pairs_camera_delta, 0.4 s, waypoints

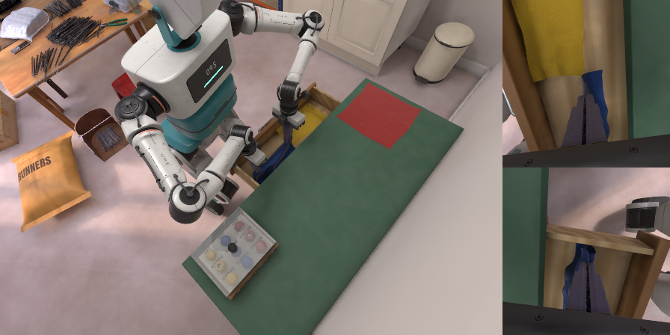R 23 4 1063, 21 43 88, -71 -55 44, 2. L 156 -123 1112, 8 56 82, 70 55 -45, 2. Base. Camera 1702, -10 -45 -89

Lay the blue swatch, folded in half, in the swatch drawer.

R: position x=-21 y=-4 z=+42 rotation rx=+1.4 ry=-1.5 rz=+0.6 grip=+1 | L: position x=-21 y=-5 z=+43 rotation rx=+1.4 ry=-1.7 rz=+0.8 grip=+1 | base forward=+0 left=+0 turn_left=+0.0
